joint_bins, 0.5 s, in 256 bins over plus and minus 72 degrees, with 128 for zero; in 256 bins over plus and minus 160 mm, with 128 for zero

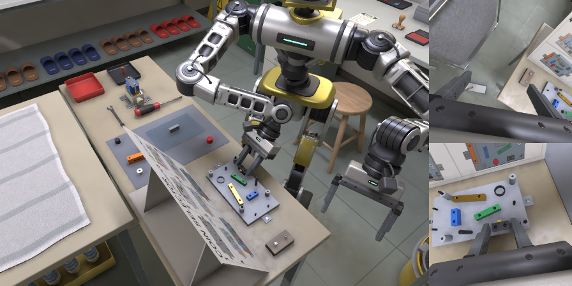R joints 76 7 -101 107 -135 105 127, 407 -13 28, 52 -27 -81, -45 -89 0, 41. L joints 69 55 -52 97 -114 87 28, 552 299 181, 47 -5 -88, -11 -99 0, 110. Torso joints 365. Base. Camera 1008 202 803, -61 -33 -73, -47 88 0

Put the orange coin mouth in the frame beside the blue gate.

151 137 123 140 150 120 133 77 128 128 128 128 128 128 128 255 128 128 128 128
